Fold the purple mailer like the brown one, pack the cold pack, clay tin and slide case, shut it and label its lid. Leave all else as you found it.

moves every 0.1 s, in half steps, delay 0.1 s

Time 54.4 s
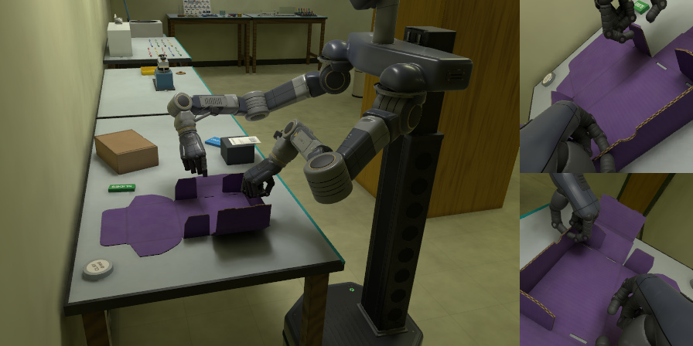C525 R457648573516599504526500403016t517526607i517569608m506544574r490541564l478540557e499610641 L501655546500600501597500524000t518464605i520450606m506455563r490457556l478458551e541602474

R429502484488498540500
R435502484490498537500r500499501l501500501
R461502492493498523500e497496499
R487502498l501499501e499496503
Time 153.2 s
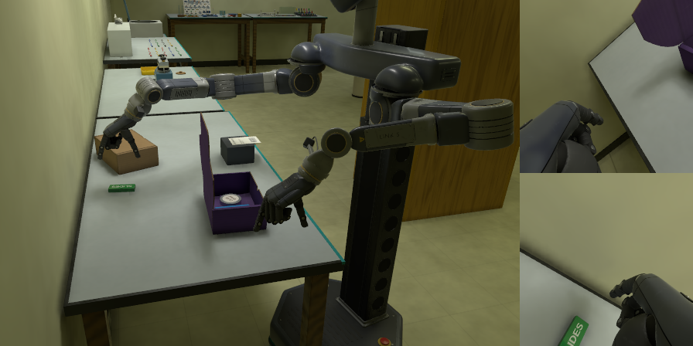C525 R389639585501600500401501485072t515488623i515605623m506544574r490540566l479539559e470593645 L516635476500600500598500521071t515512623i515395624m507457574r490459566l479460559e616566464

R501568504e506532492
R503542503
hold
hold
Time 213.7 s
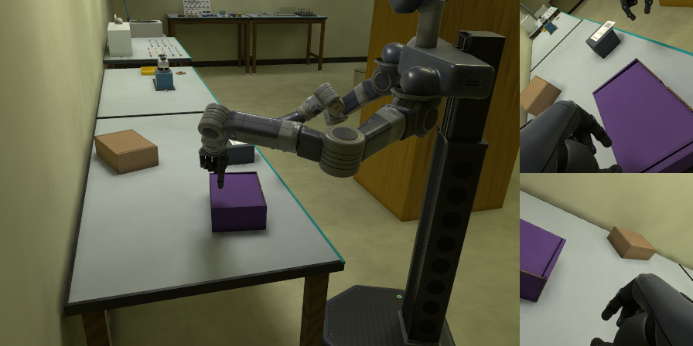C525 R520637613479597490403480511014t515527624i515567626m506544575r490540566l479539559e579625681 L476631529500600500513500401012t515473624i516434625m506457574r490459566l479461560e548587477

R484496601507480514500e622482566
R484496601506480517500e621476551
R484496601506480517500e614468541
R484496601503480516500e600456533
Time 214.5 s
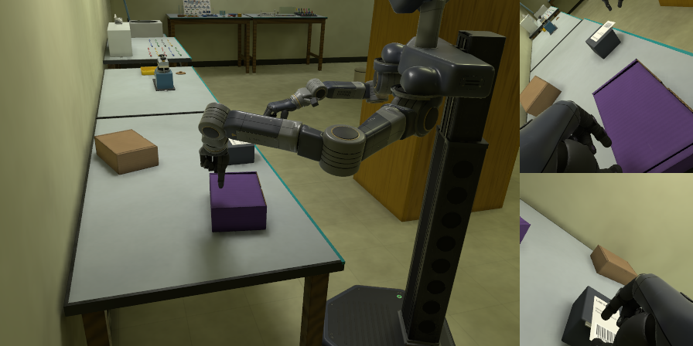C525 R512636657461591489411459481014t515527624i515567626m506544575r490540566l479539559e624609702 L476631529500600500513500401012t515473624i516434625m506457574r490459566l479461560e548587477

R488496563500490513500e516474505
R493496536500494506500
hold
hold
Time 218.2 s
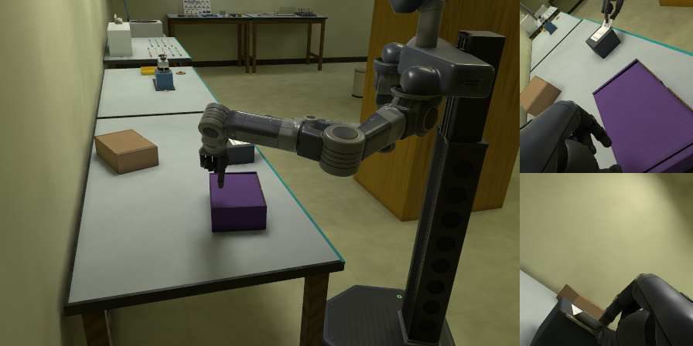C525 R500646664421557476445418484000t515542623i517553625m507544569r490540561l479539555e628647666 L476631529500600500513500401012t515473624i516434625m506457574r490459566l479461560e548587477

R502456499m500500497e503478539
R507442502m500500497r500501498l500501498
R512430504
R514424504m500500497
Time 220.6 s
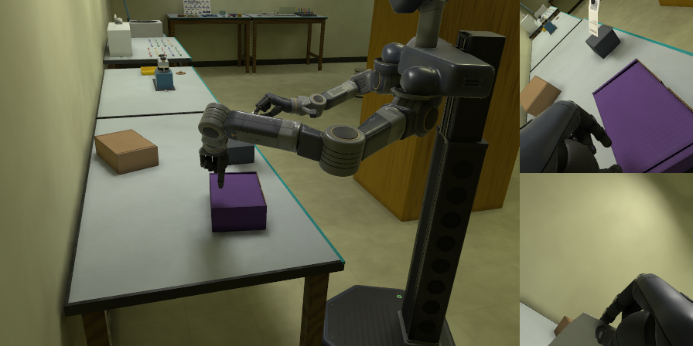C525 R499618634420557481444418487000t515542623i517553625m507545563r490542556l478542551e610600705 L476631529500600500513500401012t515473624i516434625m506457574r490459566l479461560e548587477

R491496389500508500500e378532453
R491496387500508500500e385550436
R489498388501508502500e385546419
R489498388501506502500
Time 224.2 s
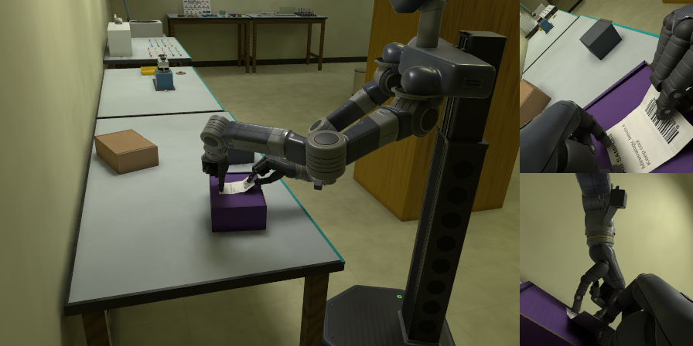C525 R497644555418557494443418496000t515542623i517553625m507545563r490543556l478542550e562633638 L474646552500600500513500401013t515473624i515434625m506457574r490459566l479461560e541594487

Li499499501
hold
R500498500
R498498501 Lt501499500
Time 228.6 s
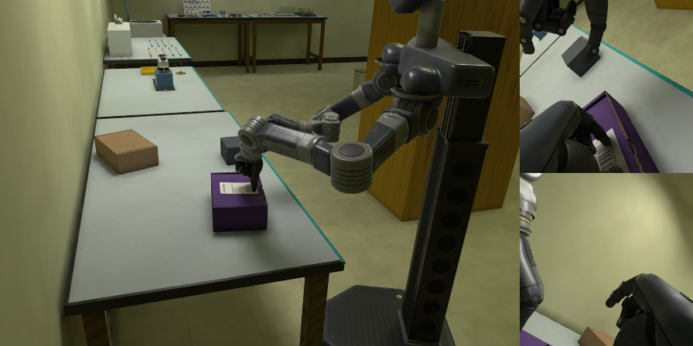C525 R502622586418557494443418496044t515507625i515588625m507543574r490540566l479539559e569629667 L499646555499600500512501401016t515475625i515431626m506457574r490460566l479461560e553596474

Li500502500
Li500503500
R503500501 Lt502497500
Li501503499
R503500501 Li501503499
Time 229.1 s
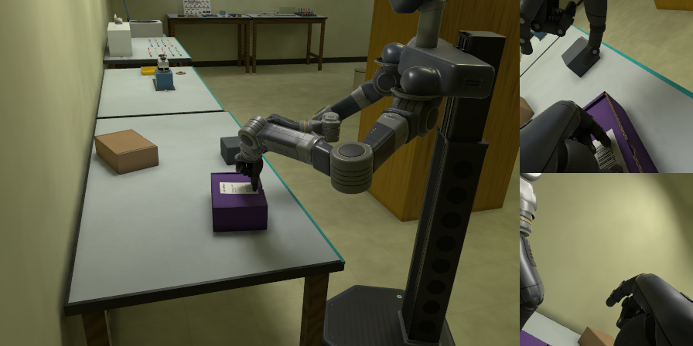C525 R502622586418557494443418496047t515504624i515589625m507543574r490540566l479539559e569629667 L499646555500600501512501401013t516473625i515432626m506457574r490460566l479461560e553596474

hold
R503500501 Li499500500
Li500499500
Lt501500499i500499500
L503492497t501502499i500498500
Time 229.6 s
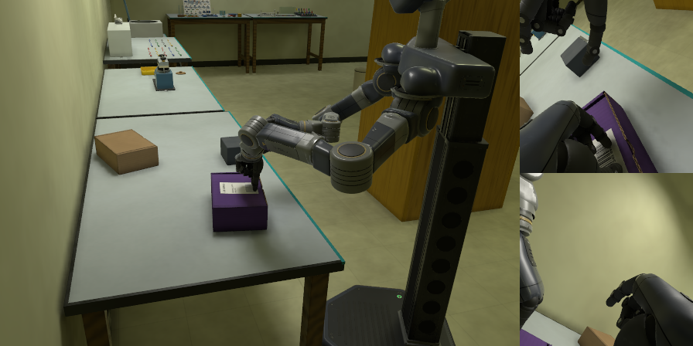C525 R502622586418557494443418496047t515504624i515589625m507543574r490540566l479539559e570629667 L499646555500600500512500401011t516471625i515434625m506457574r490460566l479461560e553595474

L504466492
L505448473t499509500i499491500e513472483
L512450443i500492500
L513456420t499509501i500492500
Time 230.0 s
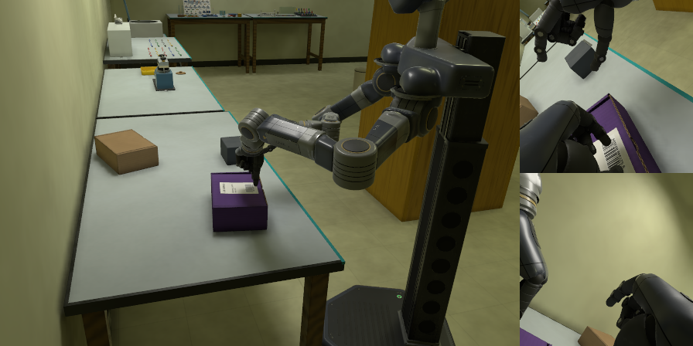C525 R502622586418557494443418496047t515504624i515589625m507543574r490540566l479539559e570629667 L500639550500600500512500401019t516476624i515429625m506457574r490460566l479461560e554592472

L512458413t499510500i500491500e544486468
L512460413t500507500i500494500e545480470
L513460415t500513500i500488500
L512468437
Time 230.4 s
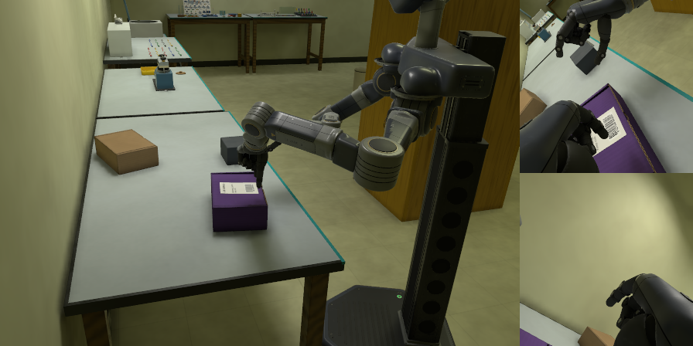C525 R502622586418557494443418496047t515504624i515589625m507543574r490540566l479539559e570629667 L502630531500600500512501401034t515487624i515419625m506457574r490460566l479461560e565589464

L507484472
hold
hold
hold
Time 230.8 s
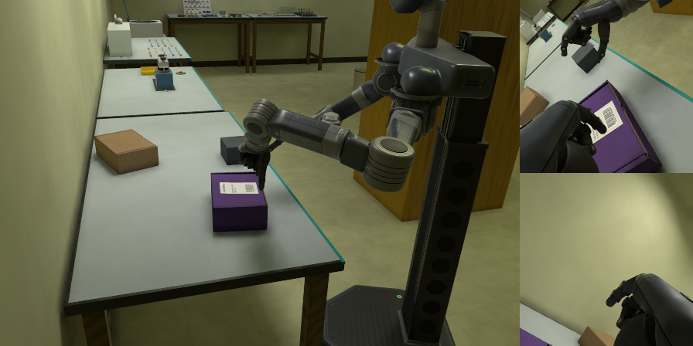C525 R502622586418557494443418496047t515504624i515589625m507543574r490540566l479539559e570629667 L503627525500600500512500401047t515496624i515411625m506457574r490460566l479461560e569588462

hold
hold
hold
hold
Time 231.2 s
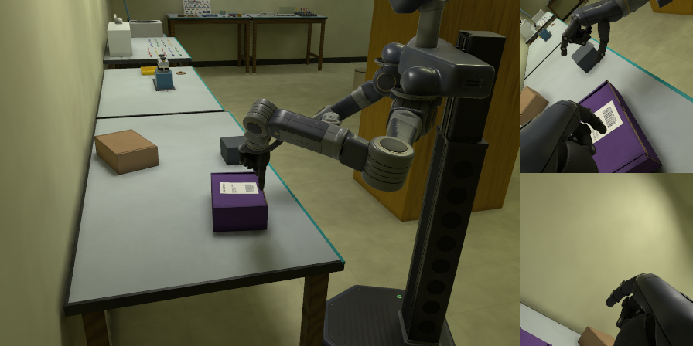C525 R502622586418557494443418496047t515504624i515589625m507543574r490540566l479539559e570629667 L503627525500600500512500401047t515496624i515411625m506457574r490460566l479461560e569588462

hold
hold
hold
hold
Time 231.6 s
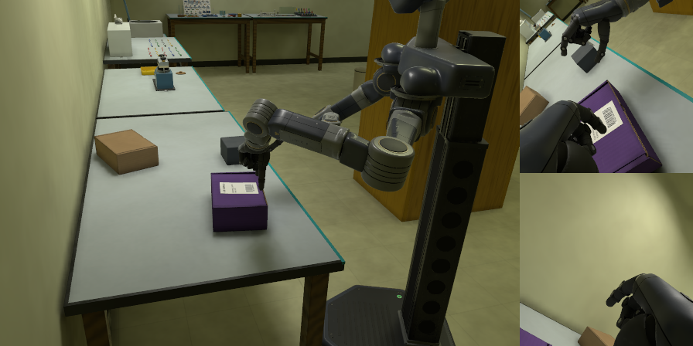C525 R502622586418557494443418496047t515504624i515589625m507543574r490540566l479539559e570629667 L503627525500600500512500401047t515496624i515411625m506457574r490460566l479461560e569588462

done
